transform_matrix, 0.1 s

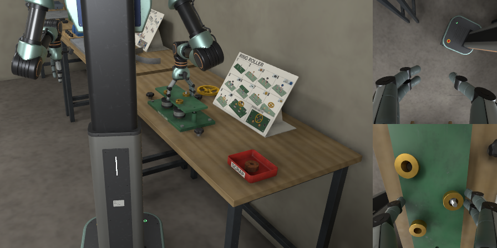R 218 -305 957, 0 0 -100, 37 -93 0, 114, tips 0 -67 146, 12 64 147, -12 64 147. L 284 271 1041, 0 0 -100, -95 -33 0, 55, tips 0 37 145, 12 -35 147, -12 -36 147. Base. Camera -1536 -80 1687, 88 -13 -45, -13 -99 3
right matrix: 0.929 0.371 0.003 0.218 0.371 -0.929 0.000 -0.305 0.003 0.001 -1.000 0.957; gripper: 0.114; thumb: 0.000 -0.067 0.146; index: 0.012 0.064 0.147; middle: -0.012 0.064 0.147
left matrix: 0.327 -0.945 0.002 0.284 -0.945 -0.327 0.000 0.271 0.000 -0.002 -1.000 1.041; gripper: 0.055; thumb: 0.000 0.037 0.145; index: 0.012 -0.035 0.147; middle: -0.012 -0.036 0.147
base: 0.000 0.000 0.000

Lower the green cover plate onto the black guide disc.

right matrix: 0.929 0.370 0.005 0.218 0.370 -0.929 0.002 -0.305 0.005 0.000 -1.000 0.950; gripper: 0.099; thumb: 0.000 -0.037 0.148; index: 0.012 0.041 0.149; middle: -0.012 0.040 0.149
left matrix: 0.327 -0.945 0.003 0.284 -0.945 -0.327 0.000 0.271 0.001 -0.003 -1.000 1.041; gripper: 0.056; thumb: 0.000 0.038 0.145; index: 0.012 -0.036 0.147
